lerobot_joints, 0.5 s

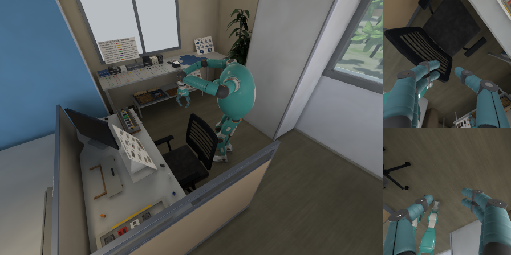R joints 87 42 -82 68 -90 76 -57, 568 -165 851, 1 -1 -100, 20 -98 1, 56, tips 0 -37 146, 12 36 146, -12 36 146. L joints 95 106 -71 99 -71 100 11, 371 485 1117, 1 1 -100, 100 -9 0, 28, tips 0 23 145, 12 -23 147, -12 -23 147. Torso joints 477. Base. Camera 61 1506 1815, 18 -73 -66, -98 -22 -3
{"right_j1.pos": 86.7, "right_j2.pos": 41.8, "right_j3.pos": -81.9, "right_j4.pos": 68.3, "right_j5.pos": -90.2, "right_j6.pos": 76.3, "right_j7.pos": -57.0, "right_grip.pos": 44, "right_thumb_x.pos": 0.0, "right_thumb_y.pos": -36.9, "right_thumb_z.pos": 145.8, "right_index_x.pos": 11.5, "right_index_y.pos": 36.1, "right_index_z.pos": 146.4, "right_middle_x.pos": -11.5, "right_middle_y.pos": 36.3, "right_middle_z.pos": 146.5, "left_j1.pos": 94.6, "left_j2.pos": 106.5, "left_j3.pos": -70.6, "left_j4.pos": 99.5, "left_j5.pos": -71.4, "left_j6.pos": 99.9, "left_j7.pos": 11.5, "left_grip.pos": 23, "left_thumb_x.pos": 0.0, "left_thumb_y.pos": 23.0, "left_thumb_z.pos": 145.1, "left_index_x.pos": 11.5, "left_index_y.pos": -22.5, "left_index_z.pos": 146.9, "left_middle_x.pos": -11.5, "left_middle_y.pos": -22.6, "left_middle_z.pos": 146.7, "t1.pos": 477.1, "forward.pos": 0.0, "left.pos": 0.0, "turn_left.pos": 0.0}

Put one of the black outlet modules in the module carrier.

{"right_j1.pos": 86.7, "right_j2.pos": 41.9, "right_j3.pos": -81.9, "right_j4.pos": 68.6, "right_j5.pos": -90.2, "right_j6.pos": 76.3, "right_j7.pos": -56.8, "right_grip.pos": 45, "right_thumb_x.pos": 0.0, "right_thumb_y.pos": -37.2, "right_thumb_z.pos": 145.9, "right_index_x.pos": 11.5, "right_index_y.pos": 36.5, "right_index_z.pos": 146.4, "right_middle_x.pos": -11.5, "right_middle_y.pos": 36.7, "right_middle_z.pos": 146.5, "left_j1.pos": 94.5, "left_j2.pos": 106.7, "left_j3.pos": -70.6, "left_j4.pos": 99.6, "left_j5.pos": -71.3, "left_j6.pos": 99.8, "left_j7.pos": 11.4, "left_grip.pos": 23, "left_thumb_x.pos": 0.0, "left_thumb_y.pos": 23.1, "left_thumb_z.pos": 145.1, "left_index_x.pos": 11.5, "left_index_y.pos": -22.4, "left_index_z.pos": 146.9, "left_middle_x.pos": -11.5, "left_middle_y.pos": -22.7, "left_middle_z.pos": 146.8, "t1.pos": 477.1, "forward.pos": -70.7, "left.pos": 39.9, "turn_left.pos": -1.9}
